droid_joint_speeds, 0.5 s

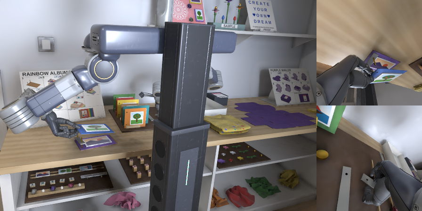R joints 59 66 -112 96 20 -79 93, 491 -324 7, -2 -13 -99, 78 -63 7, 20, tips 16 23 106, 17 71 108, 6 43 75, -10 40 66, -22 39 60. L joints 79 60 -96 84 104 -100 79, 325 231 82, -41 -91 -11, 7 -16 99, 0, tips 15 -41 125, 24 -52 126, 7 -54 125, -10 -43 56, -22 -41 51. Torso joints 581. Base. Camera -763 532 556, 79 -53 -30, -54 -84 6

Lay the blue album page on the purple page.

[0.00, 0.00, 0.00, 0.00, 0.00, 0.00, 0.00, 0.88, 0.002, 0.010, 0.000, 0.002, -0.016, 0.001, 0.000, 0.000, 0.000, 0.000, 0.000, 0.000, 0.000, 0.000, 0.000, 0.00, 0.00, 0.00, 0.00, 0.00, 0.00, 0.00, 1.00, 0.000, 0.000, 0.000, 0.000, 0.000, 0.000, 0.000, 0.000, 0.000, 0.000, 0.000, 0.000, 0.000, 0.000, 0.000, 0.000, 0.000, 0.000, 0.000]
